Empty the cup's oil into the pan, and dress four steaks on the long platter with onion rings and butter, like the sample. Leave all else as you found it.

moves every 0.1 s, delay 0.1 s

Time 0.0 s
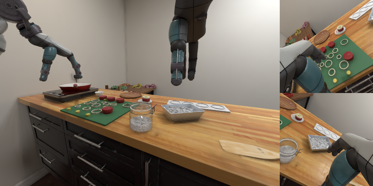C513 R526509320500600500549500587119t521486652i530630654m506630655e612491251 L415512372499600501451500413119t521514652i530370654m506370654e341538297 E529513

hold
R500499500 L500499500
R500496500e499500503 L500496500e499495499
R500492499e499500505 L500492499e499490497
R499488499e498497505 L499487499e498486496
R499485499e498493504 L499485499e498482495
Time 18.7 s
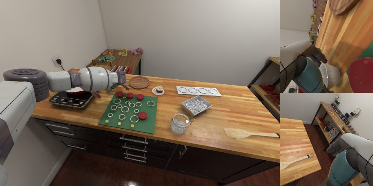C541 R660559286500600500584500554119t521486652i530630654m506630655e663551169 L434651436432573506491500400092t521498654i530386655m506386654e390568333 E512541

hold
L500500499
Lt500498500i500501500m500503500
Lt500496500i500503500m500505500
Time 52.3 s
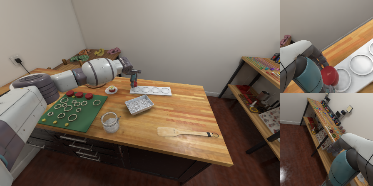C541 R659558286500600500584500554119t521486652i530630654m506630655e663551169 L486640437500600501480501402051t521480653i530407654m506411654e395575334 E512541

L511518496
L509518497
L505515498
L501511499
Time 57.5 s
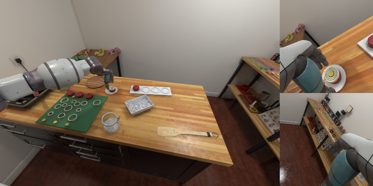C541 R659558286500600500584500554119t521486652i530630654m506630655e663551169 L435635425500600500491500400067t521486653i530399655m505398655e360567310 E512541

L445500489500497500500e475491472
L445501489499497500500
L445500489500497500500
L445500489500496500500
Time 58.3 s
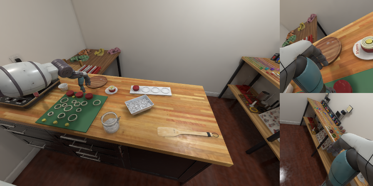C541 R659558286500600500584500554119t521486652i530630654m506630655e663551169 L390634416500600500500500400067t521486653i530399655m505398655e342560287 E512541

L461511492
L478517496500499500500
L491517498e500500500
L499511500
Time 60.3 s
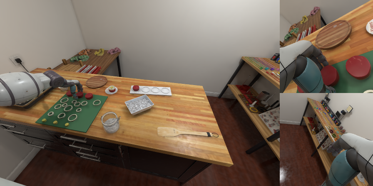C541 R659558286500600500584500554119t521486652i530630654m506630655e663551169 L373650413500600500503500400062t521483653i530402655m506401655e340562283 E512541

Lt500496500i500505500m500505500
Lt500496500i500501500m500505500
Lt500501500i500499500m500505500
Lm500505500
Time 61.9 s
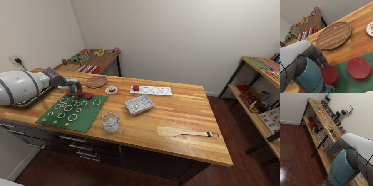C541 R659558286500600500584500554119t521486652i530630654m506630655e663551169 L374646413500600500503500400051t521479653i530406655m505411654e339561282 E512541

L536464506499502500500
L548477508500503500500e509499518
L555488510500503500500e513502523
L556490510500503500500
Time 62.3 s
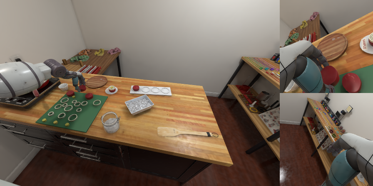C541 R659558286500600500584500554119t521486652i530630654m506630655e663551170 L386633416500600500500500400051t521479653i530406655m505411654e341559286 E512541

L557490510500504500500
L556492508500504500500
L556493509500503500500
L557493509500503500500e522505529
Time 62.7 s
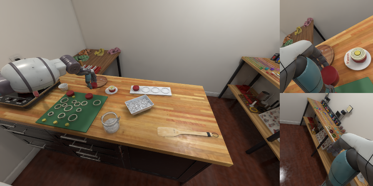C541 R659558286500600499584500554119t521486652i530630654m506630655e663551169 L409629419500600500496500400051t521479653i530406655m505411654e347562296 E512541

L557495510500503500500e524504530
L557496510500503500500e526505530
L557498509500504500500e528507529
L557499509500504500500e530507529
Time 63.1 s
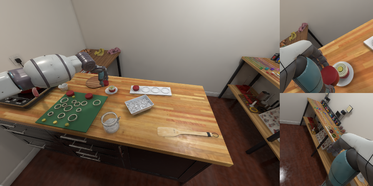C541 R659558286500600499584500554119t521486652i530630654m506630655e663551169 L432627423500600500492500400051t521479653i530406655m505411654e357564307 E512541

L556501509500503500500e531507528
L556503509500503500500e533508528
L556505509500503500500e535508527
L557505509501504500500e537508526
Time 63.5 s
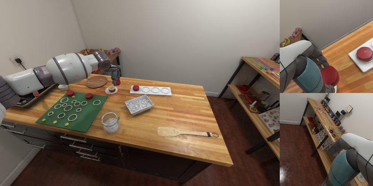C541 R659558286500600499584500554119t521486652i530630654m506630655e663551169 L455627427500600500487500401051t521479653i530406655m505411654e370567319 E512541

L556507509501503500500e538508525
L556508509500503500500e540508524
L556509509500503500500e542508523
L557507509501504499500e543506521
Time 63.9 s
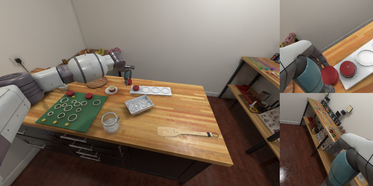C541 R659558286500600499584500554119t521486652i530630654m506630655e663551169 L478630430500600499482499402051t521479653i530406655m505411654e385570330 E512541

L556508509501503499500e543506519
L552508508501503500500
L539513506
L524517504500502500500
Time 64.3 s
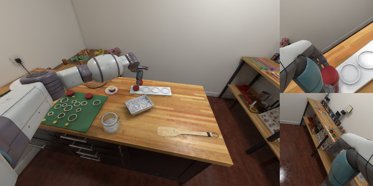C541 R659558286500600499584500554119t521486652i530630654m506630655e663551169 L500633434500600500478500402051t521479653i530406655m505411654e403573338 E512541

L510517502
L502513500
L499507499
hold
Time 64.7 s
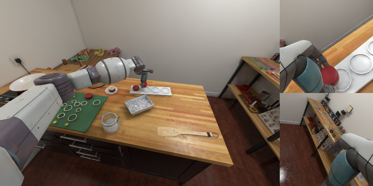C541 R659558286500600500584500554119t521486652i530630654m506630655e663551169 L507640435500600499476499403051t521479653i530406655m505411654e409576339 E512541

hold
hold
hold
L507507499
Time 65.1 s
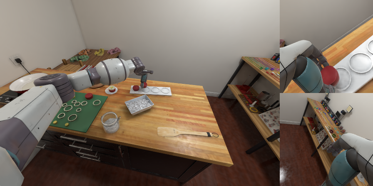C541 R659558286500600500584500554119t521486652i530630654m506630655e663551169 L507640435500600500476500403051t521479653i530406655m505411654e409577339 E512541

L513513497
L514519496
L510518498e508506501
L505516499
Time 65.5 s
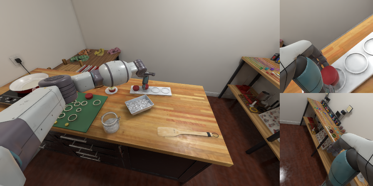C541 R659558286500600500584500554119t521486652i530630654m506630655e663551169 L511646434500600499476500403051t521479653i530406655m505411654e413580339 E512541

L502511499
L499505500i499504499m501502500
hold
hold
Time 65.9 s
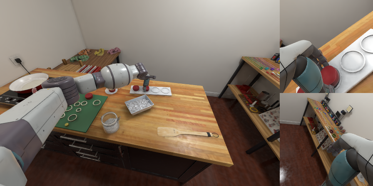C541 R659558286500600500584500554119t521486652i530630654m506630655e663551169 L512649434500600500476500403051t521479653i530406655m506411654e414580339 E512541

hold
Lt501496500i500503500m500501500
Lt500498500i500501500
L500500500t500501500i500499500m500499500
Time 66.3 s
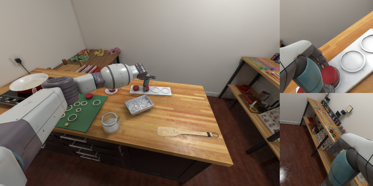C541 R659558286500600500584500554119t521486652i530630654m506630655e663551169 L511650434500600500476500403051t521479653i530406654m506411654e413581339 E512541

hold
Lt500501500i500499500m500499500
Lt500501500i500499500m500499500
Lt500503500i500497500m500496500
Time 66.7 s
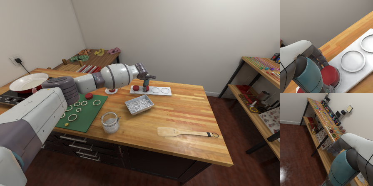C541 R659558286500600500584500554119t521486652i530630654m506630655e663551169 L512650434500600500476500403053t521481653i530405654m506410654e414581339 E512541

Lt500507500i500493500m500491500
Lm500490500
Lt501503500i500497500
Lt501499500
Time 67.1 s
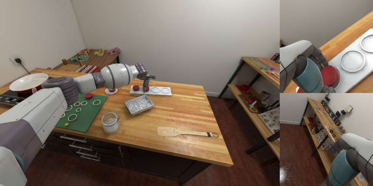C541 R659558286500600500584500554119t521486652i530630654m506630655e663551169 L512650434500600500476500403066t521486653i530399654m506402654e414581339 E512541

hold
Lt500499500
hold
hold
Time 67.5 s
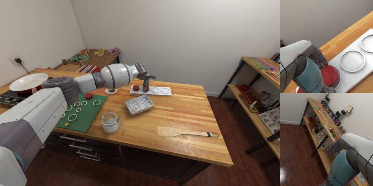C541 R659558286500600500584500554119t521486652i530630654m506630655e663551169 L512649434500600500476500403067t521486653i530398654m506399654e414581339 E512541

L500499500
L500497500
L500489500
L498479500
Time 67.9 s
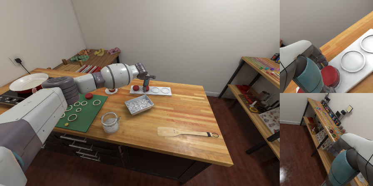C541 R659558286500600500584500554119t521486652i530630654m506630655e663551169 L512649434500600500476500403067t521486653i530398654m506399654e413580339 E512541

L490467498500499500500
L478464495500498500500e477481497
L462472492500496500500e465484492
L451486490500495500500e458490486
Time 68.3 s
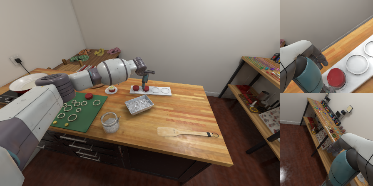C541 R659558286500600500584500554119t521486652i530630654m506630655e663551169 L507638433500600500477500403067t521486653i530398654m506399654e408576339 E512541

L445499488499495500500e455497482
L444499489499495500500e456497479
L445500489499495500500e458496478
L445501488500495500500e459496477
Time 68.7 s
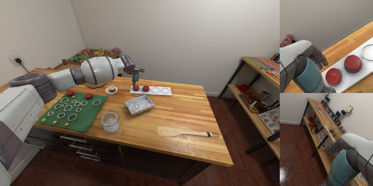C541 R659558286500600500584500554119t521486652i530630654m506630655e663551169 L487634429500600500484500401067t521486653i530398654m506399654e391573332 E512541

L445501488500495500500e460495476
L444500488499495500500e462494475
L445499489499495500500e464493474
L445501488499495500500e466493473
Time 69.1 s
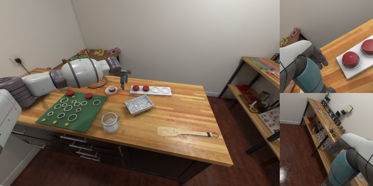C541 R659558286500600500584500554119t521486652i530630654m506630655e663551169 L465634424500600500491500400067t521486653i530398654m506399654e374571322 E512541

L445501488500495500500e467493472
L444500489500495501500e468491471
L445500488500495501500
L445500488499494500500
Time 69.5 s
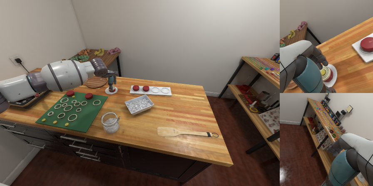C541 R659558286500600500584500554119t521486652i530630654m506630655e663551169 L442635419500600500498500400067t521486653i530398654m506399654e361568311 E512541

L445500488499494500500
L444500489500495500500
L445500488500495500500
L445501488500495500500e478487471
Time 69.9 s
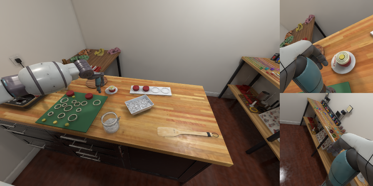C541 R659558286500600500584500554119t521486652i530630654m506630655e663551169 L420634414500600500506500400067t521486653i530398654m506399654e350565298 E512541

L448504489500495500500e481487473
L453507490500496500500
L469515493499497500500
L484520497
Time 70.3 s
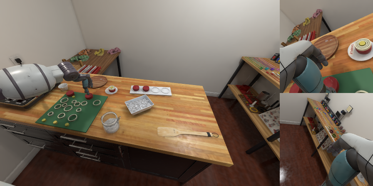C541 R659558286500600500584500554119t521486652i530630654m506630655e663551169 L399636410501600500513500401067t521486653i530398654m506399654e342560287 E512541

L497515500
hold
hold
hold
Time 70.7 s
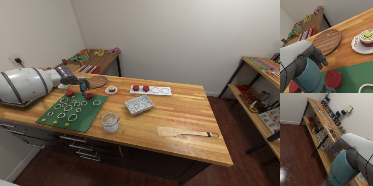C541 R659558286500600500584500554119t521486652i530630654m506630655e663551169 L395641409500600499514499401067t521486653i530398654m506399654e341561285 E512541

hold
hold
hold
L501501501
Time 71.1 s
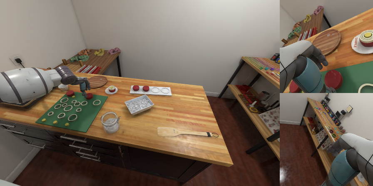C541 R659558286500600500584500554119t521486652i530630654m506630655e663551169 L395641409500600500514500401067t521486653i530398654m506399654e341561286 E512541

hold
hold
hold
L499509500
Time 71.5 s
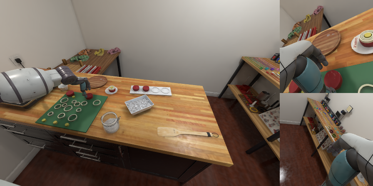C541 R659558286500600500584500554119t521486652i530630654m506630655e663551169 L395641409500600500514500401067t521486653i530398654m506399654e341561286 E512541

L499518500
L499524500
L499520501
L499513500
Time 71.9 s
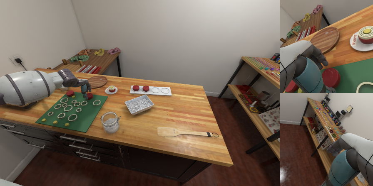C541 R659558286500600500584500554119t521486652i530630654m506630655e663551169 L395647409500600499514499401067t521486653i530398654m506399654e342563287 E512541

L500504500
hold
hold
hold
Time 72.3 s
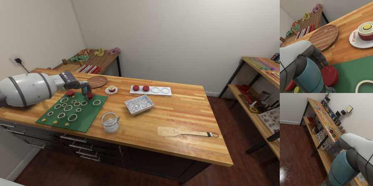C541 R659558286500600500584500554119t521486652i530630654m506630655e663551169 L395650409500600500514499401067t521486653i530398654m506399654e342564287 E512541

Lt500496500i500504500m500503500
Lt500495500i500505500m500505500
Lt500495500i500505500m500505500
Lt500496500i500505500m500505500
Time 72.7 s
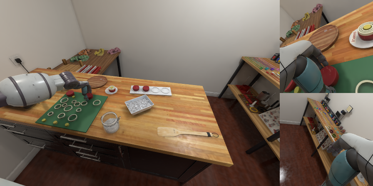C541 R659558286500600500584500554119t521486652i530630654m506630655e663551169 L395650409500600500514499401062t521483653i530402654m506401654e342564287 E512541

Lt500496500i500505500m500505500
Lt500496500i500501500m500505500
Lt500501500i500499500m500505500
Lm500505500
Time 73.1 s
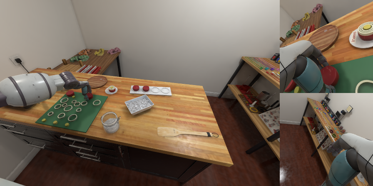C541 R659558286500600500584500554119t521486652i530630654m506630655e663551169 L395650409500600500514500401054t521480653i530405655m506407654e342564287 E512541

Lt500499500i500501500m499500500
Lt500493500i500503500
Lt500491499i500504499m500500499
Li500504499m501502499
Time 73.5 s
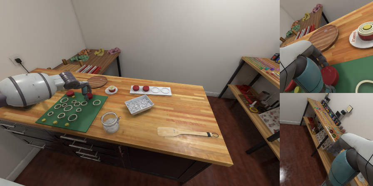C541 R659558286500600500584500554119t521486652i530630654m506630655e663551169 L395650409500600500514500401053t521480654i530405655m505409655e342564287 E512541

Li500505499m501503499
Li500505500
hold
hold
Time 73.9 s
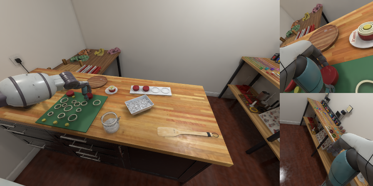C541 R659558286500600500584500554119t521486652i530630654m506630655e663551169 L395650409500600500514499401051t521478653i530406654m506409654e342564287 E512541

hold
L500489500
L502477500
L510464502
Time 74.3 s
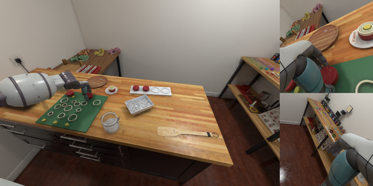C541 R659558286500600499584500554119t521486652i530630654m506630655e663551169 L395649409500600499514499401051t521478653i530406655m506409654e342564287 E512541

L521461503500502500500
L536467507500503500500e508496515
L548480509500504500500e515501524
L556490511500505500500e520505530
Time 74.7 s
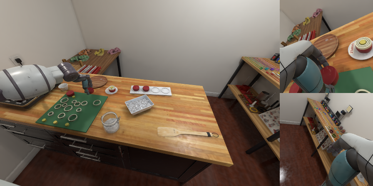C541 R659558286500600500584500554119t521486652i530630654m506630655e663551169 L402635411500600500512500401051t521478653i530406655m506409654e343561289 E512541

L557493512500506500500
L557496511500505500500
L556495510500505500500
L557496510500505500500
